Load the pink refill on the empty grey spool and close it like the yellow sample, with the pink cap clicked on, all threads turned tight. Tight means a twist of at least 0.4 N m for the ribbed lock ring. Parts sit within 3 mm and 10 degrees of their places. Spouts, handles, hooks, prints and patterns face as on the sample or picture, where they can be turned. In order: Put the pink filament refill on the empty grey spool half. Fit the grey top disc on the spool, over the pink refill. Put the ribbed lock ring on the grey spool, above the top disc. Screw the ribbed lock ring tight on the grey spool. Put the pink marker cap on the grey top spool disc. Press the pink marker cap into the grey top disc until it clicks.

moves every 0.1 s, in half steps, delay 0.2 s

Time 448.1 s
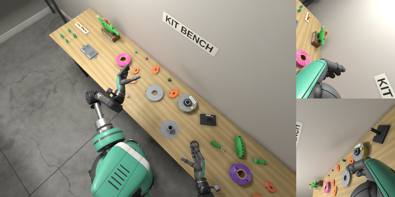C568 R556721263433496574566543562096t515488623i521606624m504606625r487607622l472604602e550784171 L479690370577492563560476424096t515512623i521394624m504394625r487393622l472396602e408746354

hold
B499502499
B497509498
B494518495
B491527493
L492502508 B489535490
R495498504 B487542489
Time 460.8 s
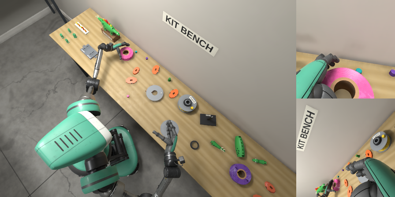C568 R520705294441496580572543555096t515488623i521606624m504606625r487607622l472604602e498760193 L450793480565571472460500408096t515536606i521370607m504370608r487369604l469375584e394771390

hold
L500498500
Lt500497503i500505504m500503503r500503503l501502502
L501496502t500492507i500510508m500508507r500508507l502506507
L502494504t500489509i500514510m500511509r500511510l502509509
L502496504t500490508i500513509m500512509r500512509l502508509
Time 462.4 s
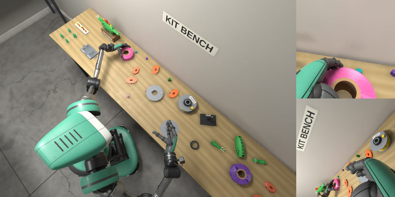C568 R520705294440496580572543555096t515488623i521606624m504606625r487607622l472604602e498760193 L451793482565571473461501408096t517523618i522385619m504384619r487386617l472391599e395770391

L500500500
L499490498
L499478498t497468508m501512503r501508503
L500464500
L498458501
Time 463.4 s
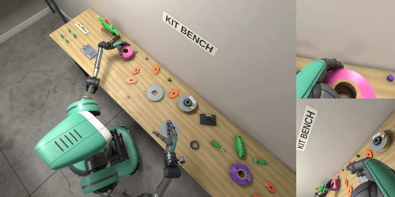C568 R520705294441496580572543555096t515488623i521606624m504606625r487607622l472604602e498760193 L451787482565571472461500408096t515524617i521386620m504385620r487387619l472392600e394768392

Lr501510503 B499497502
Lm501511502 B498490505
Lt499472508i498521506 B497483509
Lt499470508i498522506m501512503r502511503 B496476513
B495469516
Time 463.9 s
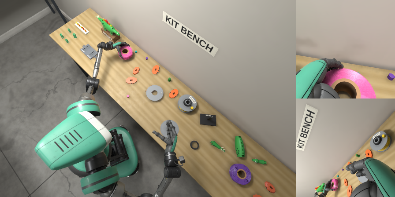C568 R520705293439497579571543556096t515488623i521606624m504606625r487607622l472604602e500760191 L448787479566570473462500408096t516524617i521386619m504385620r487387619l472392600e393768388

Lt499471508m502512502 B494463519
Lt499472508m502511502 B493458522
Lt498473508i498521506 B492453525
B492448528
Lt498474507i498520505 B491444530
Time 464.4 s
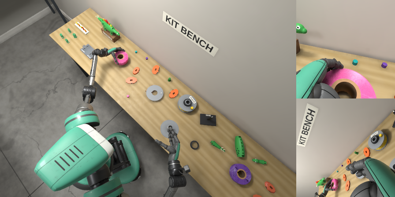C568 R523705281434496575567543561096t515488623i521606624m504606625r487607622l472604602e510760178 L437787462567570478469500405096t516525617i521386620m504386620r487388619l472392600e389768367

Lt498475507i498519505m501510502r502510503 B491441531
L501496497t498476507i498518505 B491439532
B491437533
Li498519505m502510502r502511503 B490437533
B490437533
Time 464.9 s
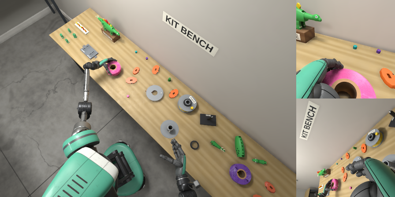C568 R528705264426496567559543568096t515488623i521606624m504606625r487607622l472604602e527760160 L423787433570571486480500402096t516524617i521386620m504386620r487388619l472392600e385768334

B490438533
B491440532
B491443530
B492447528
B492451526
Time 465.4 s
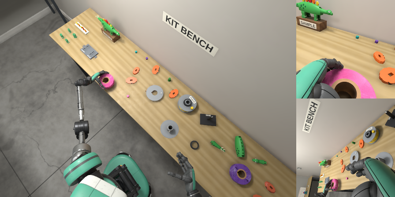C568 R536705246418496557551543575096t515488623i521606624m504606625r487607622l472604602e547760144 L411786402571571494492501400096t516524617i521386620m504386620r487388619l472392600e386768299

Lt497477507r502512503 B493456523
B493461520
B494467517
B495473514
Lt497478506 B497480511
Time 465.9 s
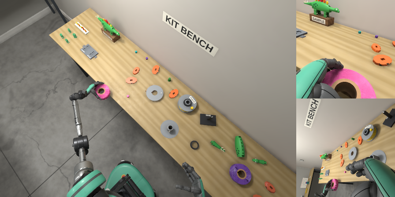C568 R543705235414496551544543579096t515488623i521606624m504606625r487607622l472604602e562760134 L406786380571571500500501400096t516525617i521386620m504386620r487388619l472392600e388768275

B498488507
B499495503
hold
Lt496477506i498520505m502511502r502513504
hold
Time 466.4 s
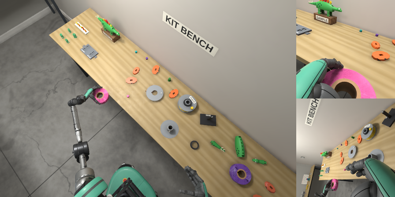C568 R545705232413496549543543580096t515488623i521606624m504606625r487607622l472604602e566760131 L404787375571571502502501400096t516524617i521386619m504386620r487388619l472392600e389768269

hold
L516482491500498500500t497476507m502512502r502514504
L532466484500496500500i497521506r502515504
L550448474500496500500
L562434468500494500500
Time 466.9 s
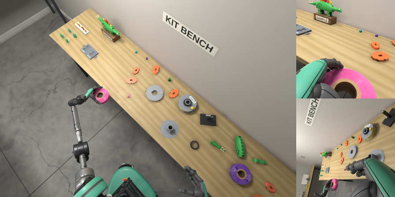C568 R545705232413496549543543580096t515488623i521606624m504606625r487607622l472604602e566760131 L407784373571571503503500400096t516524617i521386619m504386620r487388619l472392600e390771267

L569426463500494500500
L573426461501494497500t496477507i498520505m502511502
L577428462501492497500
L581436460499492498500
L586444458499492498500t497478506i498518505m502510502r502514504
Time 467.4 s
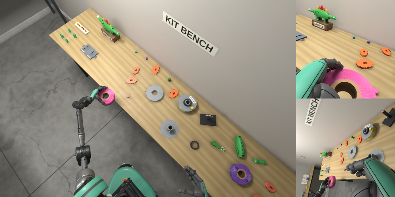C568 R545705232413496549543543580096t515488623i521606624m504606625r487607622l472604602e566760131 L425766364571570508510501401096t516525617i521387620m504386620r487389620l472392600e391777263

L591456453499492498500
L595468452500492500500
L595478452502492499500t496479506r502512503
L596488451501490497500
L598496450499490498500
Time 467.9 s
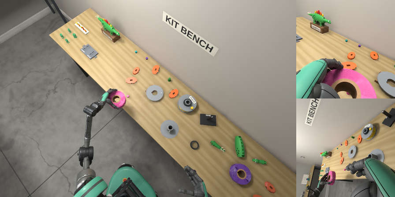C568 R545705232413496549543543580096t515488623i521606624m504606625r487607622l472604602e566760131 L449756353570570514519501402096t516524617i521386619m504386621r487388620l472392600e395780263

L598498450499492498500
L598498450499492498500t496478506i498519505m501511502r502513504
L598498450499492498500
L598498450501490497500
L598498450502490499500m502511502r502511503
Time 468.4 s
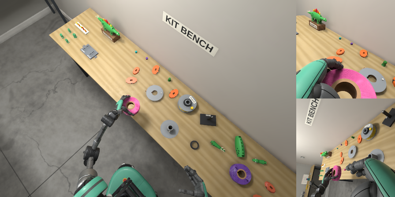C568 R545705232413496549543543580096t515488623i521606624m504606625r487607622l472604602e566760131 L476756340569569520528500404096t516524617i521386619m504386620r487388620l472392600e405783264

L598498450500490500500
L597498448499492498500
L596502449499492498500e569496507
L596508451500490500500e568496501
L595516452502490499500e571498493
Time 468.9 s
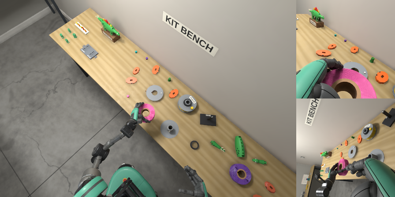C568 R545705232413496549543543580096t515488623i521606624m504606625r487607622l472604602e566760131 L501756328568568527537500407096t516524617i521386619m504386620r487388620l472392600e421783266

L595526452501492497500e570504485
L591538453499492498500e565506480
L587544455500492500500e561504475
L585548456500492500500t496477506i498520505m502512502r503512503e557502471
L580548458501492497500e554502469
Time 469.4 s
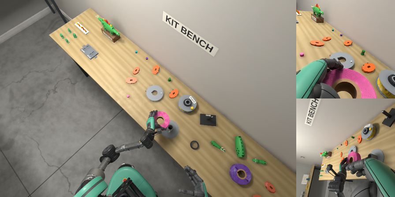C568 R545705232413496549543543580096t515488623i521606624m504606625r487607622l472604602e566760131 L526764316565568533545501411096t516524617i521386619m504386620r487388620l472392600e439784262

L573546461501492497500e547496482
L556536469500494500500e532486499
L537522479t496476507i498521506r502513503e519482509
L516510491e508488508
Le502496504
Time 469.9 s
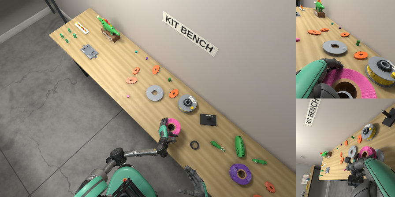C568 R545705232413496549543543580096t515488623i521606624m504606625r487607622l472604602e566760131 L543775308563568537550501414096t516524617i521386619m504386620r488388620l472392600e450782259

Lr502515504
Lt496477506i498520505
hold
Lt496478506i498519505r502514504
L498498501500498500500
hold
Lt496478506i498520505r502513503
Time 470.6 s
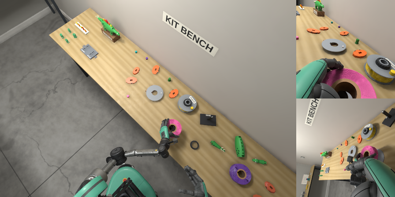C568 R545705232413496549543543580096t515488623i521606624m504606625r487607622l472604602e566760131 L544776307564568537550500413096t516524617i521386620m504386621r487388620l472392600e450781259

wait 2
L491500509500500504500
L486506517499500507500t496477507i497521506r502515504
L488520516498500505500
L494534507
L498542501t496477507i498520505r502513503
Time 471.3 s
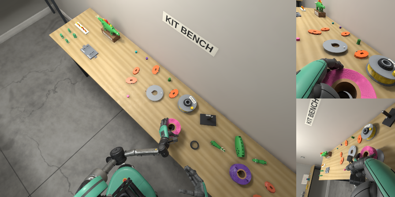C568 R545705232413496549543543580096t515488623i521606624m504606625r487607622l472604602e566760131 L542777310561570537551502414096t516525617i521387620m504386621r487388620l472392600e449781260

L499542498t496478506i498519505r502512503
L499540498t496480506i498518505m501510502e488508497
L499538498
L499532498
L499524498
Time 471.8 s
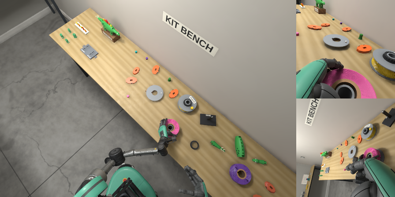C568 R545705232413496549543543580096t515488623i521606624m504606625r487607622l472604602e566760131 L542788310561570537551501414096t516525617i521387620m504386621r487388620l472392600e446784258

hold
L499502498
Lt496481506m502511502r502514504
hold
Lt501484506i498513504m501508502r502510503
